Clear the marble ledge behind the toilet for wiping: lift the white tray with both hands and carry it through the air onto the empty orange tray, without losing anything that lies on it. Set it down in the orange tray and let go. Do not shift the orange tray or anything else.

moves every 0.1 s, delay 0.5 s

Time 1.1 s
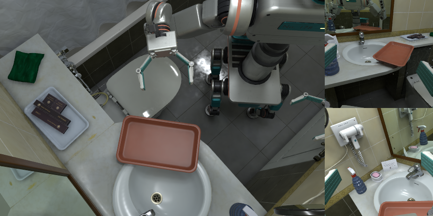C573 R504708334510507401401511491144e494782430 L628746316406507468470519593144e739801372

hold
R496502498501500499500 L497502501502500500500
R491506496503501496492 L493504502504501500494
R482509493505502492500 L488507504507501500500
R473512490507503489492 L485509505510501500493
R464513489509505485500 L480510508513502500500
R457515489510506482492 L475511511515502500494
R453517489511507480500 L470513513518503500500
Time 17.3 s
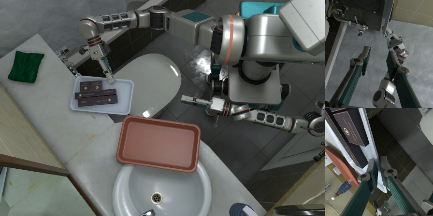C573 R442810385535562430504574567006e497788458 L527810358404509527490400499034e673803326

R523500498 L496501501
R513499499 Le497495499
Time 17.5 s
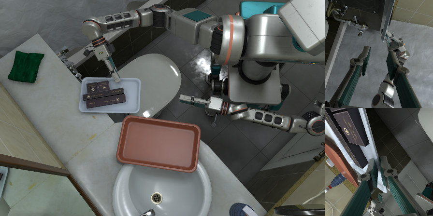C573 R449809385540562432499574567006e499789461 L525810359404509527490400499034e671802327

hold
L499500500
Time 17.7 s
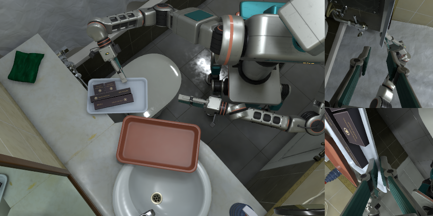C573 R457809385542562434497574567006e503791463 L524810359404509527490400499034e669801327

R501500500
hold
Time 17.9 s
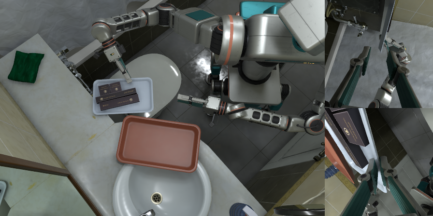C573 R461809385543562434496574567006e505793465 L523811360404509527490400499034e669801327

hold
R507500499500499500500e503506499
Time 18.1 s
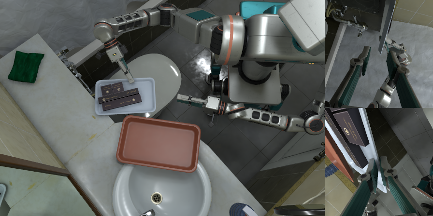C573 R462809385543562434496574567006e506793465 L523811360404509527490400499034e668800327

R516499498
R530499498501498499500
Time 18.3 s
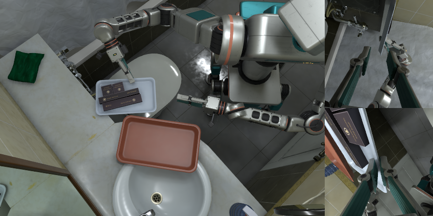C573 R463809385543562434496574567006e506793465 L522811360404509527490400499034e668800327

R543499499501498499500 L501500500500500499500
R553500502
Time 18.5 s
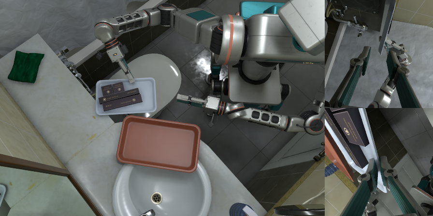C573 R463809385543562434496574567006e506793465 L522811360404509527490400499034e668800327

R557500505500500500500e540523515
R554500507499501500500e542524513
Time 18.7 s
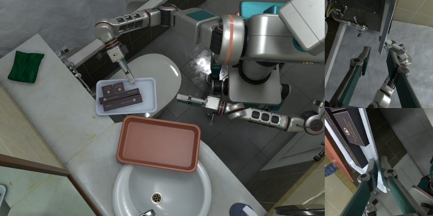C573 R464810384543562434496574567006e507795465 L522811360404509527490400499034e668800327

R547500508498502501500e541522511
R536500507e533517508 L500500500
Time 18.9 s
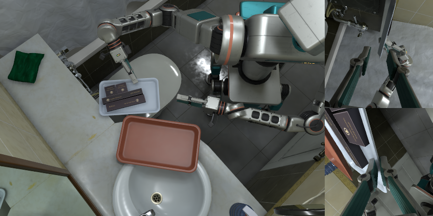C573 R470809384544562435495574567006e510797466 L522811360404509527490401499034e668800327

R526500506498501500500
hold
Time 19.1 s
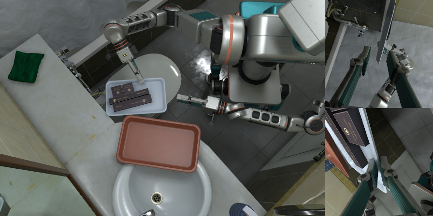C573 R479810384544563436495573568006e516800469 L522811360404510527489401499034e668800327

R508499502
hold
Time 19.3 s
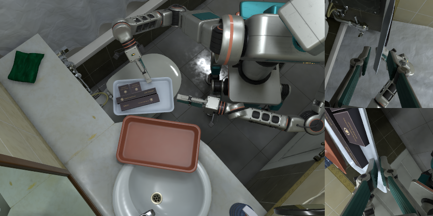C573 R487810386543563435496573568006e523804471 L523811360404510527489401499034e668800327

L500500500500500500477
hold
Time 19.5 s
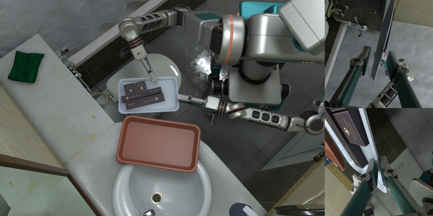C573 R492810387542562434496574567006e527806472 L523811360404510527489401499034e668800327

hold
hold
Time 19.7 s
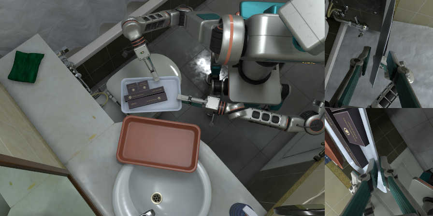C573 R493810387542562434496574567006e529807472 L522811360404510527489401499034e668800327

hold
hold
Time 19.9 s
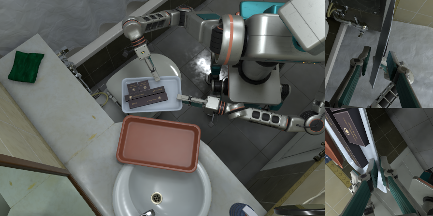C573 R494810387542562434496574567006e529807472 L522811360404510527489401499034e668800327

Le499494496
hold
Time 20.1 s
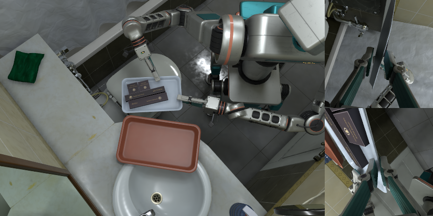C573 R494810387542562434496574567006e529807472 L522811360404510527489401499012e668800327

Le498490494
R503498500 L503498500
R509497499 L509497499499499500500
R514495498 L515495499499497500500
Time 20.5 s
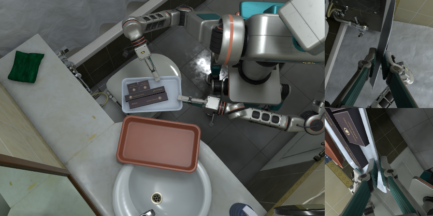C573 R494810387542562434496574567006e529807472 L522811360404510527489401499013e668799327

R518494497 L518494498499494500500
R516494497 L516495498499494500500
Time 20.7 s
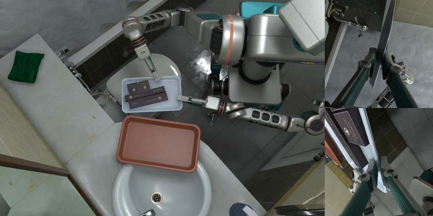C573 R494810387542562434496574567006e529807472 L522811359404510527489401499013e668798326

R511496498 L511496498
L505498498500497501500
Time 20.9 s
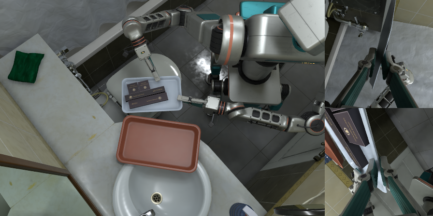C573 R494810387542562434496574567006e529807472 L523811359404510527489401499013e669798326

hold
hold
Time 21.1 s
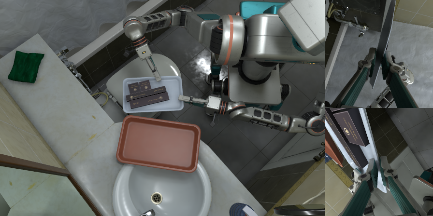C573 R496809387543562434496574567006e530808472 L525810359404511525489401500013e672804328

hold
hold
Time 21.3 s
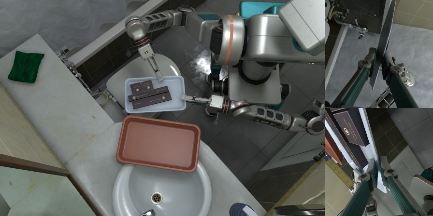C573 R499808386542562434496574567006e532808472 L528809359403511522489401500013e675810331

R500497500e501494505 L500497500499500500500e500493498
R500490500499500500500e500478516 L500489499498500500500e501482498
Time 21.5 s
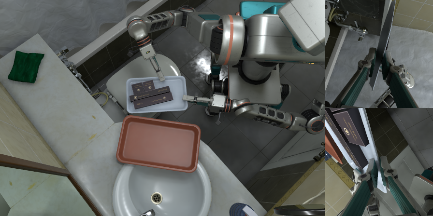C573 R499808386542562434496574567006e532809472 L529809359403511521489401500013e675811332

R500480500498500501500e498461526 L500479500e501466499
R500471501498500501500e494448531 L500469500498500500500e502456502
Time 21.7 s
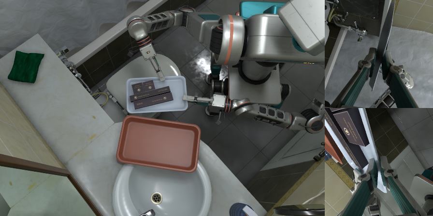C573 R500808386542562434496574567006e532809472 L529809359403510520489401499013e675812332

R500464501e490442532 L500463501e502450504
R500465501e489445528 L500465500e502449505
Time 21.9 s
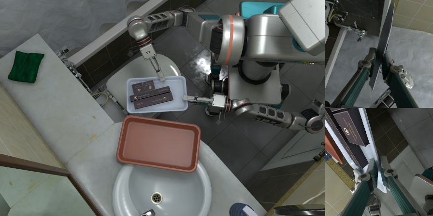C573 R500808386542562434496574567006e532808473 L529809359403510520489401499013e675812332

R500467501e488449525 L500469500e502450505
R500471501e489453521 L500473500e502452506
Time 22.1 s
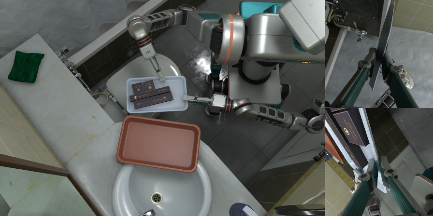C573 R500805386542561433497575566006e532804476 L529806358403511520489401501013e675807331

R500475500501500500500e489454520 L500477500501499500500e501453507
R500481500e490455519 L500483500502499500500e501455507
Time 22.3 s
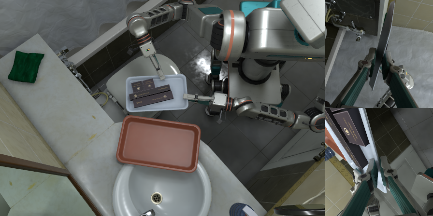C573 R500800386542560432496576565006e530795481 L529800359403511521489401502013e675799332

R500489500502500500500e492463515 L500492500e500470506
Re496476510 Le500486504
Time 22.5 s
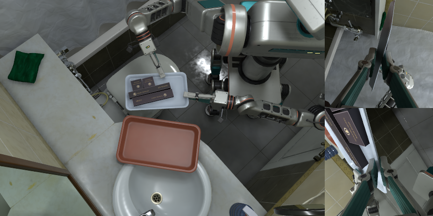C573 R500794386542561432496576565006e528787485 L529795359403511521489401502013e676791332

R500499500
hold
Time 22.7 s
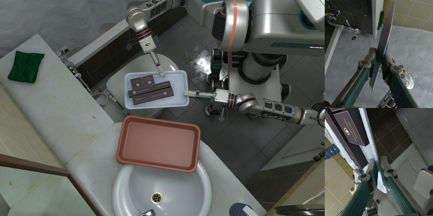C573 R500790386542561432496575566006e527780488 L529791359403511521489401501013e676783333

hold
hold
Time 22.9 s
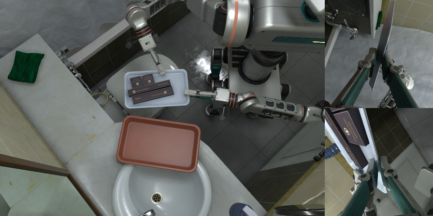C573 R500788386542561433496575566006e525773491 L529788359403510520490401500013e676776334

L500499499
R500499499 L500499498
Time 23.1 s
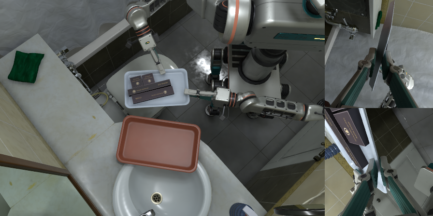C573 R500788386542562434496574567006e524770492 L529789359403510520489401499013e676775334

R501499495e499507495 L500499493500499500500
R502499488499501500500e496516489 L501499486499498500500
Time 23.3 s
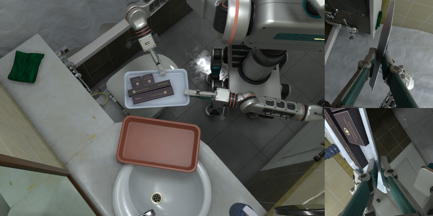C573 R500788386542562434496574567006e524770492 L529789359403510520489401499013e676775334

R503499477499502499500e492523483 L501499474499496500500
R505499467499503499500e486524477 L502499464498494499500
R506499458499504499500e481521474 L502499453498492499500
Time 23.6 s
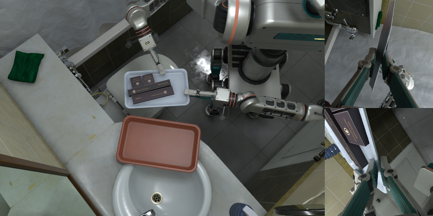C573 R500788386542562434496574567006e524770492 L529789359403511520489401500013e676775334

R507500450499504499500e476519470 L502500445498490499500
R508500445499505499500e474518467 L502500440498489499500
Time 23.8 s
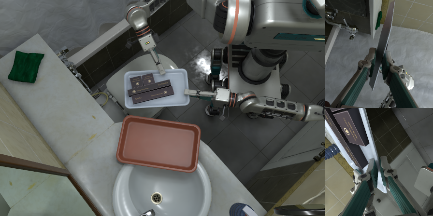C573 R500788385542562434497574567006e524772491 L529789358403511520489401499013e676775333

R509500443499505499500e472515465 L502500438498489499500
R509501442499505499500e472514463 L502501437498489499500
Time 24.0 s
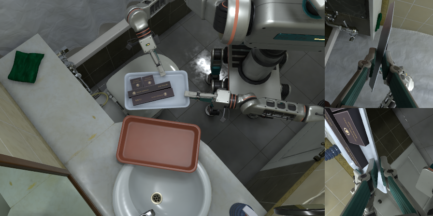C573 R500788382541562433498574567006e522775488 L529788354402511518489401500013e677773333

R509502442499505499500e472511462 L502502436497489499500
R509504442499505499500e473511460 L502504437497489499500
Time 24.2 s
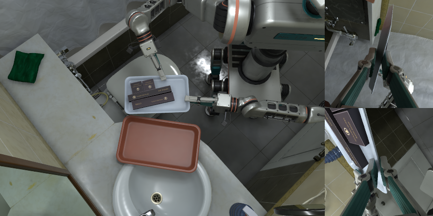C573 R501788375540562432500574567006e519779483 L529788347402512514488401500013e678772332

R509506442499505499500 L501507437497488499500
R508509442499505499500 L501510437497488499500
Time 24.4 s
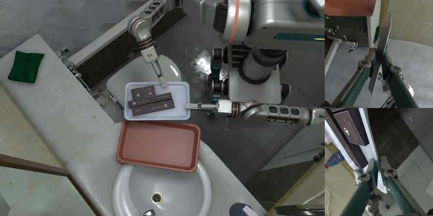C573 R502788366538561431502574567006e515781478 L530788338401512509488401500013e678771331

R508512445499504499500 L501512440498489499500
R507515452499504499500 L501515447498490499500
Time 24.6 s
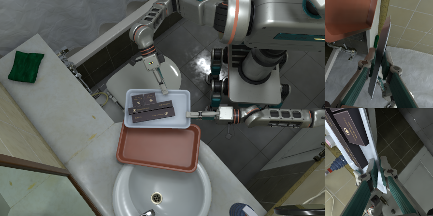C573 R504789357536561430505574567006e510783472 L530789328401513503487401501013e679768330

R506517460499503499500 L501517456498492499500
R504516472 L501517468498494500500
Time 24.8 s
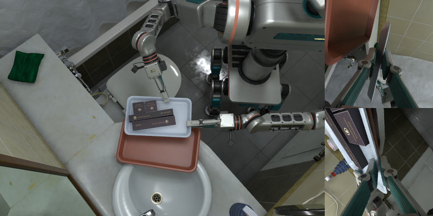C573 R505789348534561428507574567006e506785466 L530789318401513498487401501013e678766329

R503514481 L500514479
L500509488499497500500
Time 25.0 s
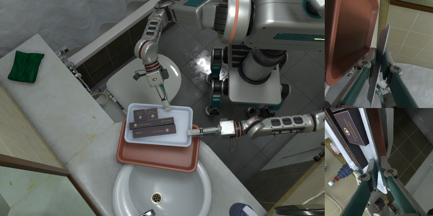C573 R506791339532561428510574567006e502786460 L531791308401514492486401502013e676765329

R501504496499500500500
hold
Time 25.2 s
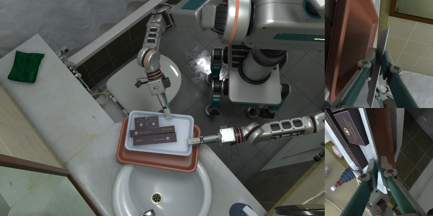C573 R507793332531561427512574566006e500787455 L531793300402514487485401502013e674764329

hold
hold
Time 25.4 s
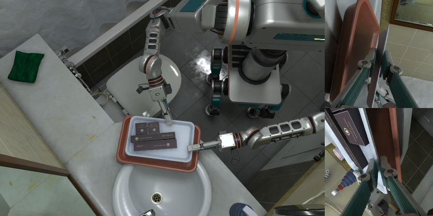C573 R508796327530561426513574566006e499787453 L531796296402514484485401502013e672763330

hold
L500501499
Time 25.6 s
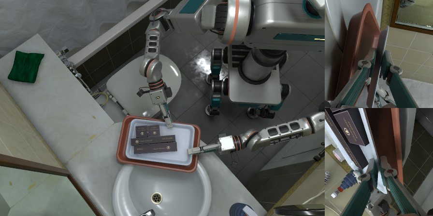C573 R508798325530561426513574566006e499788452 L531797294402514483486401502013e672764331

Le500505503
hold
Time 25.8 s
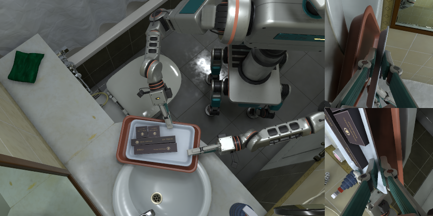C573 R508798325529561426513574566006e499788452 L531797294403514482485401502013e672764331

Le501509504
hold
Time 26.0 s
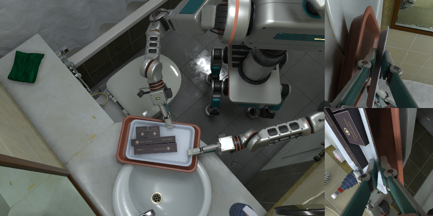C573 R508798325529560426513574566006e499788452 L531798294403514482485401502013e672764331

Le501510503
hold
R500500501499500499500 L499500499500500499500
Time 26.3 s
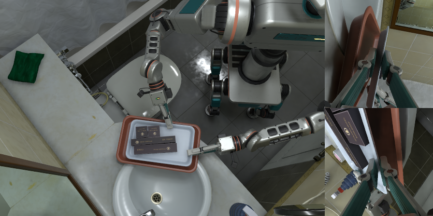C573 R508798325529561426513574566006e499788452 L531798294403514482485401502013e672765331

R499502501499500497500 L499501499500500498500
R499503501500500495500 L498502499501500496500
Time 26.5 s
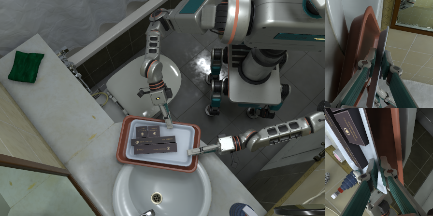C573 R508798325529561426513574566006e499788452 L531798294403514482485401502013e672766332

R498505501500500494500 L497502499501500494500
R498505501500500493500 L497502499501500493500
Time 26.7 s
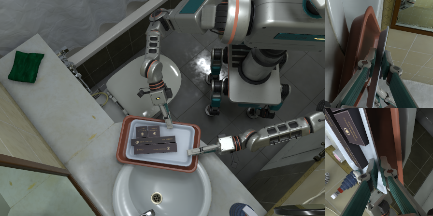C573 R508798325529561426513574566006e499788452 L531798294403514482485401502013e672767332

R498505501500500494500 L497503499501501494500
R498504501501500495500 L498503499501500495500
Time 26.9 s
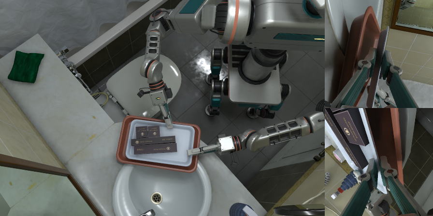C573 R508798325529561426514574566006e500788452 L531798294403515482485401502013e672767332

R499503501500500496500 L498502499501500496500
R499502501500500497500 L499501499500500497500
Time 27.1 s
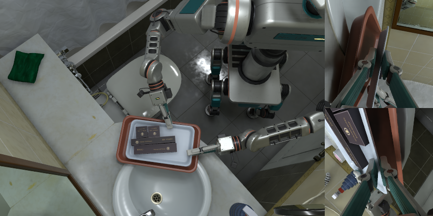C573 R508799325531560426516573566006e500789452 L531798294403517483483402502013e671764331

hold
Le499500500
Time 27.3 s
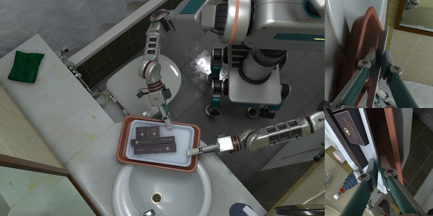C573 R508800325533559426519573566006e501790452 L530798293404521483479402501013e670761330

L500500499500500499508
L499499499
